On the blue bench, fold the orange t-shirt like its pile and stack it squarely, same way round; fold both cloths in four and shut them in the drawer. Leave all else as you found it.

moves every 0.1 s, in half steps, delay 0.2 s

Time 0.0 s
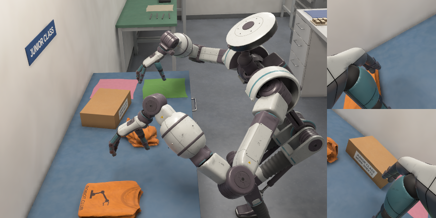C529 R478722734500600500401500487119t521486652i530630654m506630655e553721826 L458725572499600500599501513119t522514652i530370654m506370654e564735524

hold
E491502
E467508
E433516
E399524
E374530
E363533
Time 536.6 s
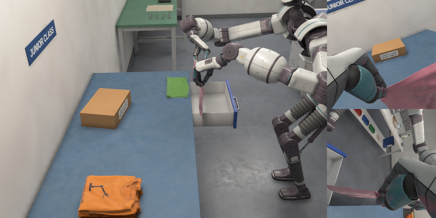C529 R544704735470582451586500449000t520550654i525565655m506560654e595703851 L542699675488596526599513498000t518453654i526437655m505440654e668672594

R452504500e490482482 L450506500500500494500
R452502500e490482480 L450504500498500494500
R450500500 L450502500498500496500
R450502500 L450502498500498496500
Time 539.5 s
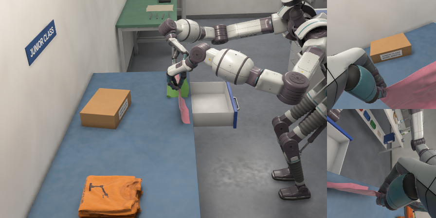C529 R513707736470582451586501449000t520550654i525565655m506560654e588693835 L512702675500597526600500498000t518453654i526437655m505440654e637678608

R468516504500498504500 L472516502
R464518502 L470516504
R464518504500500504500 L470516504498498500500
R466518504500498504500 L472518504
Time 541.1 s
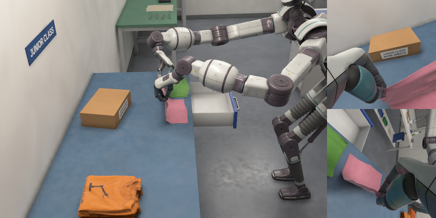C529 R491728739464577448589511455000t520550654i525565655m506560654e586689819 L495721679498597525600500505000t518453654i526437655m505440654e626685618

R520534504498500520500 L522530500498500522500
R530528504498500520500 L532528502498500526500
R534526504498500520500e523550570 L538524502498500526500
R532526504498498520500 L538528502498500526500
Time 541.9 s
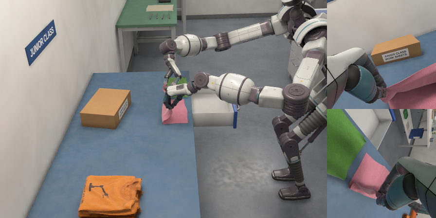C529 R499740740446566447583533456000t520550654i525565655m506560654e593707839 L504734680470592524595529506000t518453654i526438655m505440654e642693608

R522522502498500516500 L528524502498500520500
R518518502498498512500 L520518502500502514500
R512512502500498508500 L514514500500502510500e518506494
R506506502 L506506500500500506500
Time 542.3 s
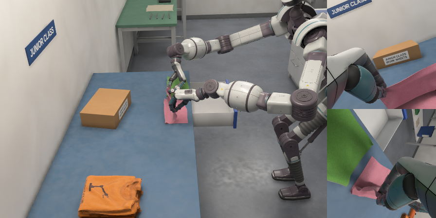C529 R504745740438558446579542455000t520550654i525565655m506560654e599715848 L509739680456587523590544506000t518453654i526438655m505440654e652698605

hold
L500500500
hold
R500498500 L500500498
R498492500500500496500 L496494498500500496500
R494484500500502494500 L492486500500502492500
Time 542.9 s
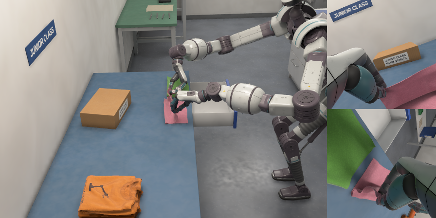C529 R505746740437556446578544455000t520550654i525565655m506560654e601717850 L510740680453585523588547506000t518453654i526438655m505440654e654699604

R488474502500502490500 L486474500500502488500
R486470502500502486500 L482468500500502486500
R482466502502504484500 L478468500500502484500
R480470502502504484500 L474470500500504482500
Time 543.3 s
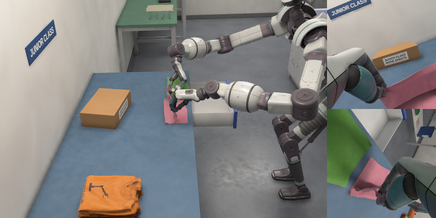C529 R504744741439559446579541455000t520550654i525565655m506560654e599715848 L509738680457587524590543505000t518453654i526438655m505440654e652696604

R478472502502504482500 L470472500502504480500
R474478502502504480500e476460464 L468476500502504478500
R470486502502502482500e476458458 L464484500500502480500
R466494504502502484500 L462490500500502482500
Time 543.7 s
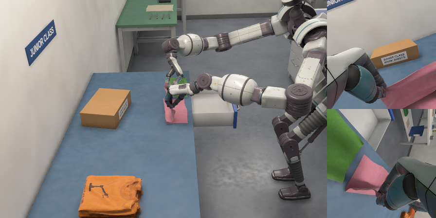C529 R500737741447567448583529453000t521550654i525565655m506560654e593706840 L503731681471592525596529503000t518453654i526438655m505440654e642690608

R466498504500502488500 L462496500500502484500
R466500502500502492500 L462500500500500488500
R464502502502502492500 L460498498500500488500e458492528
R468504504502500492500 L466500498500500490500e460490526
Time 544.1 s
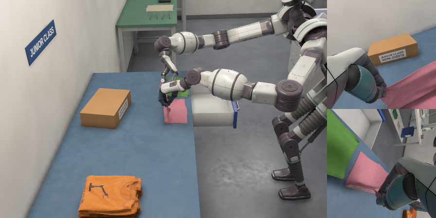C529 R494736742454572449585520452000t521550654i525565655m506560654e590701832 L497730681483595526598517501000t518453654i526438655m505440654e634689613

R486512502502500500500 L486508498498498500500
R506520502502502510500 L512520500498498510500
R520522504500502514500 L528522500498500514500
R526520504500500514500 L532520500500500514500
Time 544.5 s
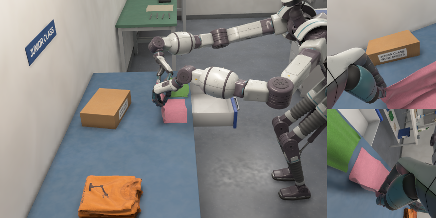C529 R488737742457574449586517452000t521550654i525565655m506560654e587695823 L491730681489596526599512501000t518453654i526438655m505440654e627688618

R526524504500500514500 L532524498500500516500
R528524502500500514500 L532526498500500518500
R526522502498500512500 L532520498500500518500
R524516504498500510500e518524542 L530514500500500516500
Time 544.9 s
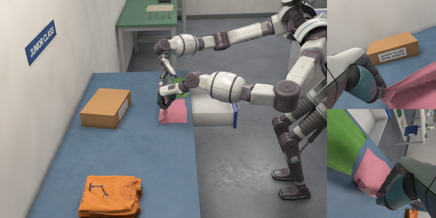C529 R493742742449569449584527452000t520550654i525565655m506560654e592706836 L497736681477594525597523501000t518453654i526438655m505440654e637692611

R520512504500500508500 L524508498500500512500
R514508502500500506500 L518508500500502508500
L510504498500500506500
R502504502500500502500
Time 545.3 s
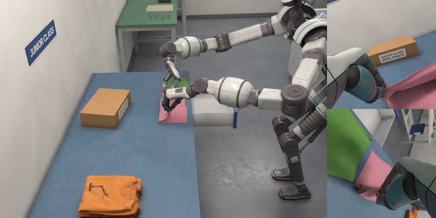C529 R498745742444566449581532452000t520550654i525565655m506560654e595710842 L501738681468591525594533502000t518453654i526438654m505440654e643694608

hold
hold
hold
hold
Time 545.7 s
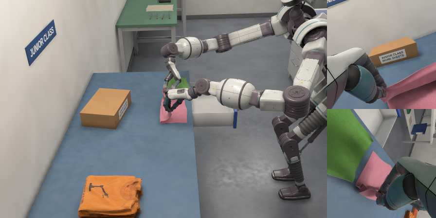C529 R498746742443565449581533452000t520550654i525565655m506560654e595711842 L502739681466591526594534502000t518453654i526438654m505440654e644695608

hold
hold
hold
hold
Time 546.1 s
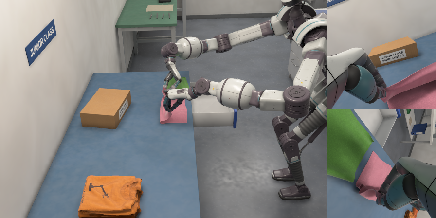C529 R498746742443565449581533452000t520550654i525565655m506560654e595711842 L502739681466591526594534502000t518453654i526438654m505440654e644695608

R504496502 L504498498
R508494504500500504500 L508496498498500504500
R514490504500500506500 L512494500498500508500
R520490504500500506500 L516494502500500508500
R522490504500500508500 L520496502500500510500
R524494504500500508500 L520498500500500512500
